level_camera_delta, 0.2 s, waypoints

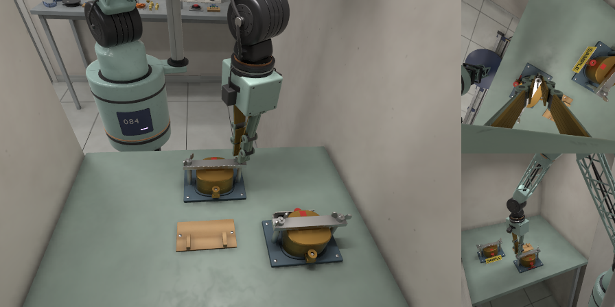R 59 486 515, 0 100 0, 47 0 -88, 19. Base. Camera 625, 4 69 72, 100 -6 0

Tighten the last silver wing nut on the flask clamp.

R500503500499525500500 B500500500
